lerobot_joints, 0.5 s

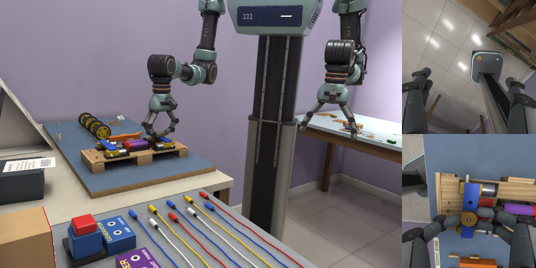R joints -2 4 104 4 -102 22, 405 -256 85, 0 0 -100, 93 -37 0, 25, tips 0 -22 129, 12 20 131, -12 20 131. L joints -28 8 137 8 -109 96, 257 254 147, 0 0 -100, 0 -100 0, 126, tips 0 75 145, 12 -74 147, -12 -74 147. Torso joints 934. Base. Camera 1267 310 379, -87 -42 -27, -44 90 4
{"right_j1.pos": -1.9, "right_j2.pos": 3.9, "right_j3.pos": 104.0, "right_j4.pos": 4.1, "right_j5.pos": -102.1, "right_j6.pos": 22.4, "right_grip.pos": 20, "right_thumb_x.pos": 0.0, "right_thumb_y.pos": -22.0, "right_thumb_z.pos": 129.1, "right_index_x.pos": 11.5, "right_index_y.pos": 20.4, "right_index_z.pos": 131.1, "right_middle_x.pos": -11.5, "right_middle_y.pos": 20.5, "right_middle_z.pos": 131.0, "left_j1.pos": -27.8, "left_j2.pos": 8.1, "left_j3.pos": 136.9, "left_j4.pos": 7.5, "left_j5.pos": -108.5, "left_j6.pos": 96.0, "left_grip.pos": 100, "left_thumb_x.pos": 0.0, "left_thumb_y.pos": 75.1, "left_thumb_z.pos": 145.5, "left_index_x.pos": 11.5, "left_index_y.pos": -74.1, "left_index_z.pos": 146.5, "left_middle_x.pos": -11.5, "left_middle_y.pos": -74.0, "left_middle_z.pos": 146.6, "t1.pos": 934.4, "forward.pos": 0.0, "left.pos": 0.0, "turn_left.pos": 0.0}

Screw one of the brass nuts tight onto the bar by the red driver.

{"right_j1.pos": -1.9, "right_j2.pos": 4.2, "right_j3.pos": 103.9, "right_j4.pos": 4.3, "right_j5.pos": -102.2, "right_j6.pos": -43.9, "right_grip.pos": 20, "right_thumb_x.pos": 0.0, "right_thumb_y.pos": -21.6, "right_thumb_z.pos": 129.2, "right_index_x.pos": 11.5, "right_index_y.pos": 21.1, "right_index_z.pos": 131.0, "right_middle_x.pos": -11.5, "right_middle_y.pos": 20.1, "right_middle_z.pos": 131.0, "left_j1.pos": -27.8, "left_j2.pos": 8.1, "left_j3.pos": 136.9, "left_j4.pos": 7.5, "left_j5.pos": -108.5, "left_j6.pos": 96.0, "left_grip.pos": 100, "left_thumb_x.pos": 0.0, "left_thumb_y.pos": 75.2, "left_thumb_z.pos": 145.4, "left_index_x.pos": 11.5, "left_index_y.pos": -74.1, "left_index_z.pos": 146.5, "left_middle_x.pos": -11.5, "left_middle_y.pos": -74.1, "left_middle_z.pos": 146.5, "t1.pos": 934.4, "forward.pos": 0.1, "left.pos": 0.1, "turn_left.pos": 0.0}
